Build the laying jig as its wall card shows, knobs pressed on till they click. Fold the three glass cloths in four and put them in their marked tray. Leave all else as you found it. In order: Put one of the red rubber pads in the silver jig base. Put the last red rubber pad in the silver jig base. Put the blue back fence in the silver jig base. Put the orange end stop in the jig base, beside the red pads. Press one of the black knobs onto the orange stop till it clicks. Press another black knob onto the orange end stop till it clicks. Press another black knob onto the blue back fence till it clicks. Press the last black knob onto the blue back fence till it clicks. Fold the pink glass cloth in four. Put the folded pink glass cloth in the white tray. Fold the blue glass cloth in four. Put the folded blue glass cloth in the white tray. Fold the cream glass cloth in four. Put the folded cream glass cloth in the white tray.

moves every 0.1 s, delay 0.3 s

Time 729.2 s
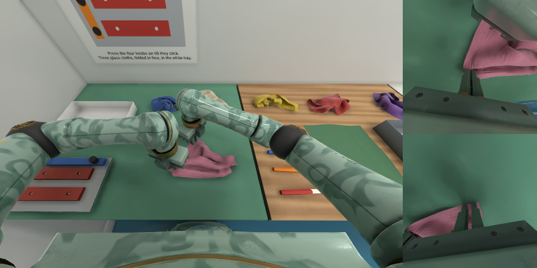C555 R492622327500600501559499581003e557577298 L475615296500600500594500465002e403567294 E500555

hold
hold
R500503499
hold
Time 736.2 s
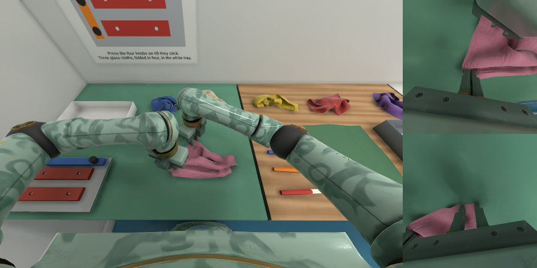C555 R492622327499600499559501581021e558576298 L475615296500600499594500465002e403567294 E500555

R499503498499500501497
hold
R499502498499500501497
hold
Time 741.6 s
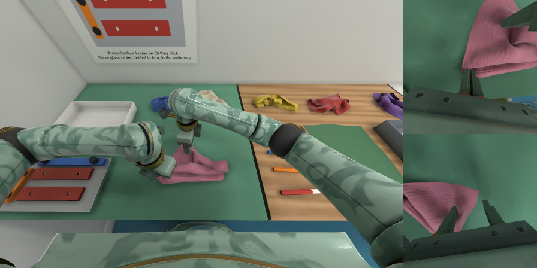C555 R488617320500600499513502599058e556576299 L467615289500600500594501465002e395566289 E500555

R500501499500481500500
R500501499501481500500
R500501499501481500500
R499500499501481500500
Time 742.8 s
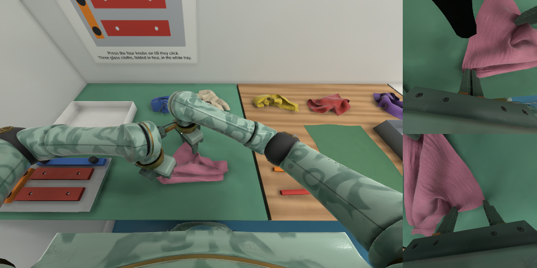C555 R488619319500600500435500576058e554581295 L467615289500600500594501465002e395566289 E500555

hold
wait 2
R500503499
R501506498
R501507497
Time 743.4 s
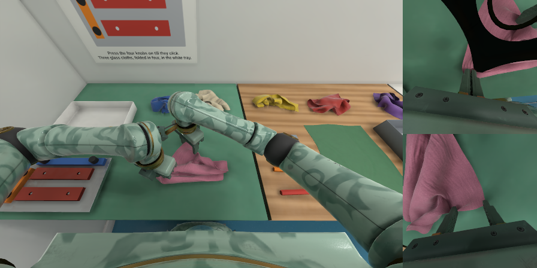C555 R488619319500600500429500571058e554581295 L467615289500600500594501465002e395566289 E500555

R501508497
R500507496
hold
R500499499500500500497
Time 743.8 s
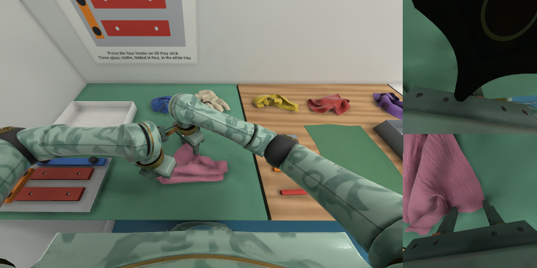C555 R488620319500600500429500570058e554582294 L467615289500600500594501465002e395566289 E500555

R500500500500500500496
hold
R500500500500500500503
hold
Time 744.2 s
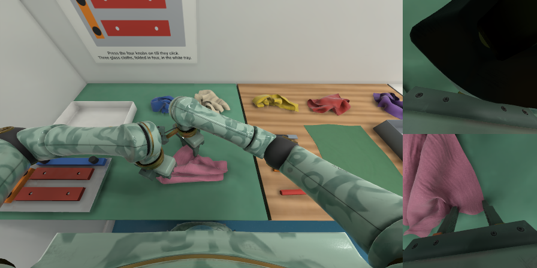C555 R489622318500600500429500570055e554583293 L467615289500600500594501465002e395566289 E500555

hold
hold
hold
R500501500
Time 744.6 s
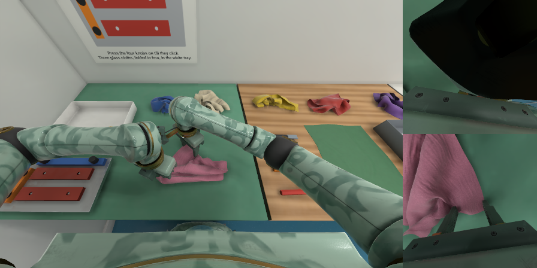C555 R488622318500600500429500570058e554583293 L467615289500600500594501465002e395566289 E500555

R500502500
R500503499
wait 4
R500503500501500501497
R500503500501500501508
R500503500500500501497
R500502500
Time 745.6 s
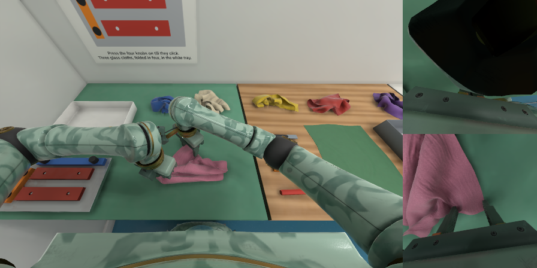C555 R488622318501600500429501571058e554583293 L467615289500600500594501465002e395566289 E500555

R500502500501500500497
hold
R500503500501500501497
R500503500500500501500
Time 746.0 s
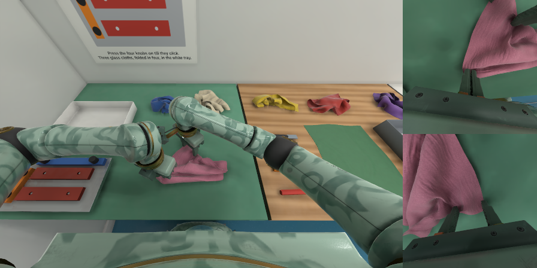C555 R488622318500600500429501570050e554583293 L467615289500600500594501465002e395566289 E500555

R500502500500500500497
hold
R500503500501500501497
hold
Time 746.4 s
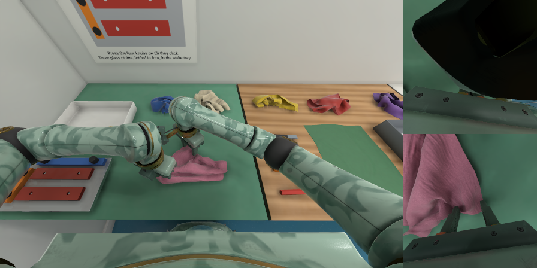C555 R488622318500600500429501570045e554583293 L467615289500600501594501465002e395566289 E500555

R500502500500500500497
hold
R500503500500500501497
hold
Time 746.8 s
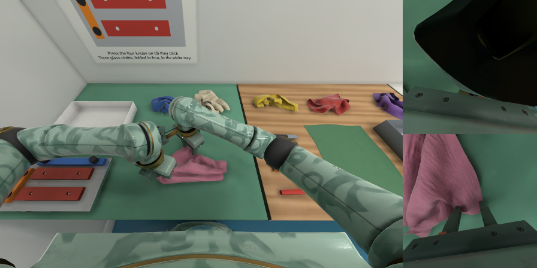C555 R488622318500600500429500570040e554583293 L467615289500600501594501465002e395566289 E500555

R500502500501500500497
hold
R500503500500500501497
R500503500500501501500
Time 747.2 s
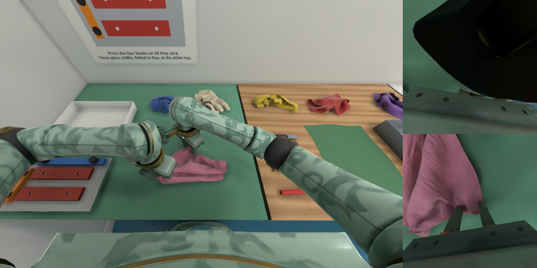C555 R488622318500600500429500570034e554583293 L467615289500600501594501465002e395566289 E500555

R500502500500501500497
hold
R500503501501500501497
hold
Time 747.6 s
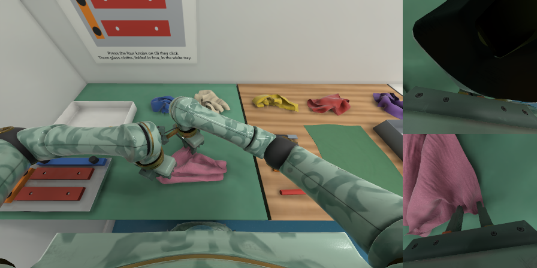C555 R488622318500600500429500571032e554583293 L467615289500600501594501465002e395566289 E500555

R500502500500500500497
hold
R500503501500500500497
hold
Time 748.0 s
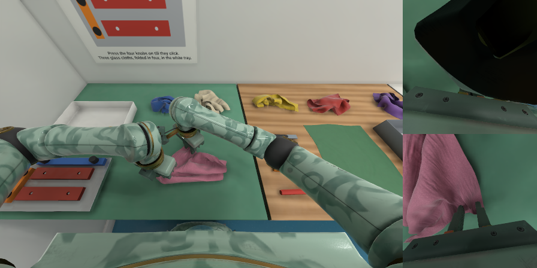C555 R489622318500600500429500571024e554583294 L467615289500600501594501465002e395566289 E500555

R500502500501500501497
hold
R500503500500500501497
R500503501500500500500
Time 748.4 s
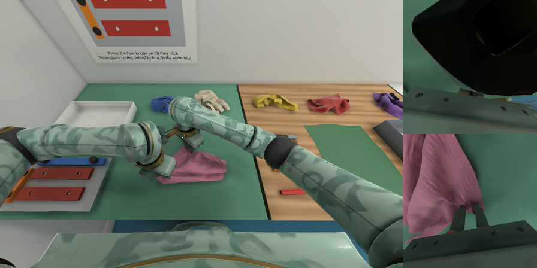C555 R489622318501600500429501571019e554583294 L467615289500600501594501465002e395566289 E500555

R499503501500500500497
R499502501
R500502500501500501497
hold
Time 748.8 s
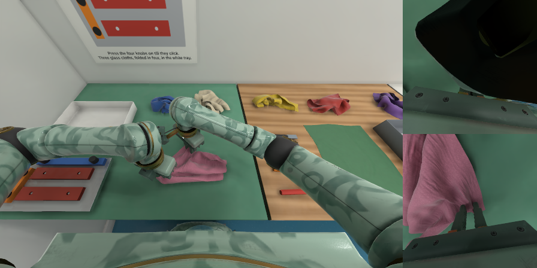C555 R489622318500600500429500571017e554583294 L467615289500600501594501465002e395566289 E500555

R500503500500500500497
hold
R499502501500500500497
hold
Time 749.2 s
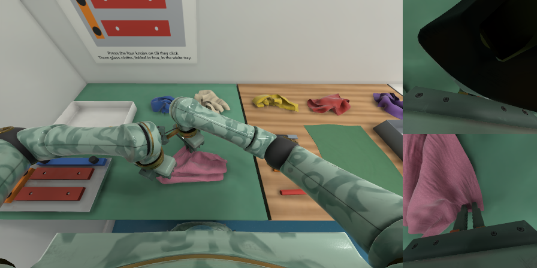C555 R489622318500600500429500571009e555583293 L467615289500600501594501465002e395566289 E500555

R500503500
hold
R500502500
hold
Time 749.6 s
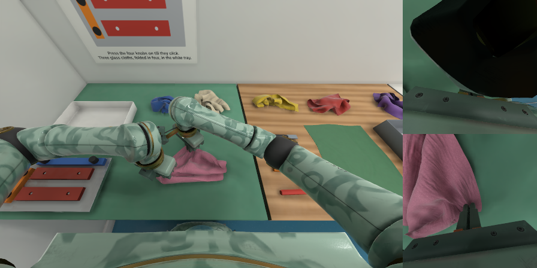C555 R488622318501600500429500571003e554583294 L467615289500600501594501465002e395566289 E500555

R500503500
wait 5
R500498500 L499495501
R501493500500501501500 L499491502500502500500
R501486500500502501500 L499485503500503499500
R501480499500503500500 L499482504499505500500
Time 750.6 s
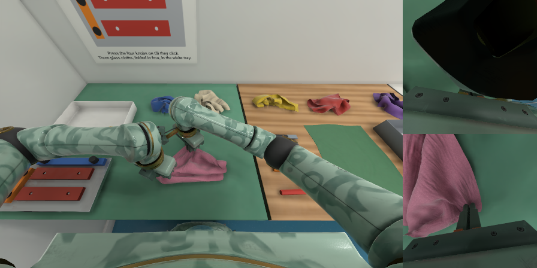C555 R488622318501600500429500571003e554583294 L467615289500600501594501465002e395566289 E500555

R502478499500503500500 L498481507499507500500
R504479500500505500500 L498482510500510500500e499490503
R505480501500508500500 L498482511500512500500e499492502
R506480501499510500500 L498482510500512500500
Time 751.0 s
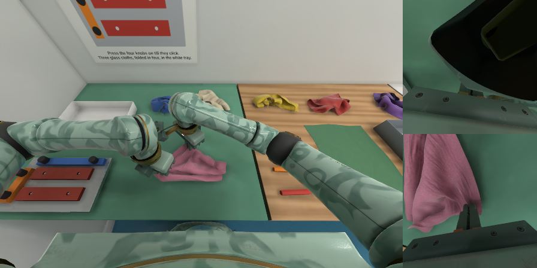C555 R489617318500600500431500572003e555580296 L466609290500600500592500461002e394562290 E500555

R507480502499511500500 L498482510500511500500
R508480502500512500500 L498483511500511500500
R509480502500512500500 L498483511500512500500
R509481501499511500500 L499483511500512500500
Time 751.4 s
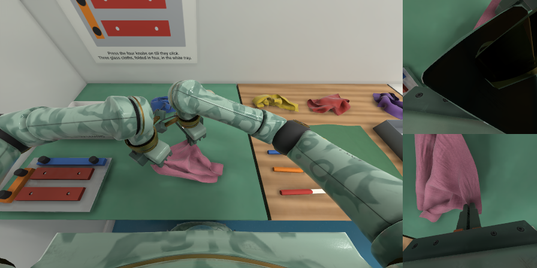C555 R491609318500600500439499579003e558573300 L466602295501600500585499447002e394558292 E500555

R508480502499512500500e508483506 L499482511500511501500
R508480502500512500500 L499482511501511501500
R508480502500512500500 L499482511501511500500
R508480501499511500500 L500482510500511500500
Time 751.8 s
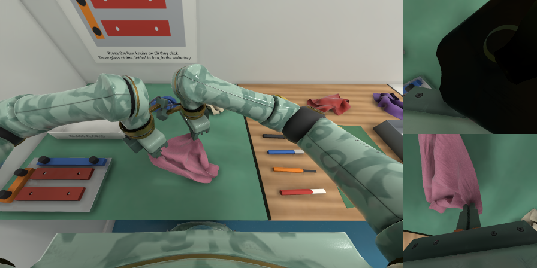C555 R494601319499600500453499589003e563564304 L465595300501600499575499434002e394553293 E500555

R507480501499510499500 L500483511500509500500
R507480501500510499500 L500482512500508500500e503493504
R506480500500510500500 L500483511500508500500
R506480500500510500500 L501483511500508500500
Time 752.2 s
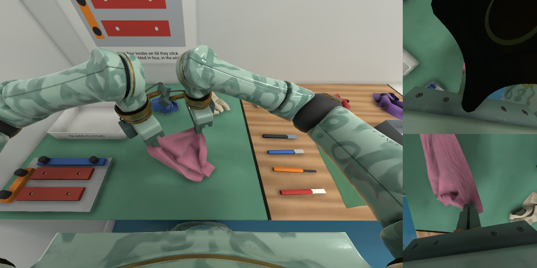C555 R498592320499600500469500595002e566556306 L464587304500600500563500422002e394548295 E500555

R507479501500510500500 L501483511500508500500
R506479500499509500500 L501482511501508500500
R505479500499509500500e504482501 L501483511501508500500e503483503
R506480500500509500500 L501483511500508500500e504482503
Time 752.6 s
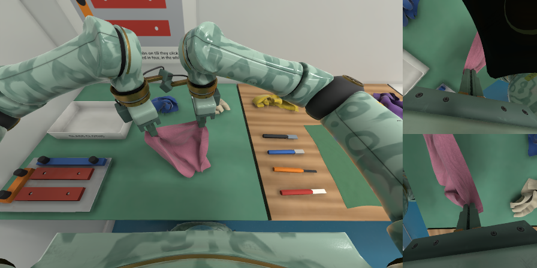C555 R500584320500600501484499599002e569547308 L465580309500600500553499415002e396544296 E500555

R506480500500509500500 L501483512500508500500e503483502
R506479500500509500500 L501482512500509500500e504482502
R505479500500509499500 L501482511501509500500
R505480500500509499500 L500483511501508500500
